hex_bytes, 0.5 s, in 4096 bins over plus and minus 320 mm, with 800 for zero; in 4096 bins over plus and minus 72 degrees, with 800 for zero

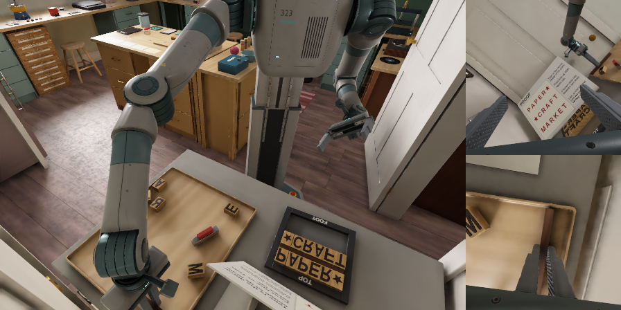R -181 660 202, 0 100 0, -53 0 -85, 13. L 351 471 607, -54 -15 -83, -67 67 32, 128. Base. Camera 1530, 1 66 75, 100 -2 0

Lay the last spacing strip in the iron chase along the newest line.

7E978972B800800800F07800800800800800800000800800800
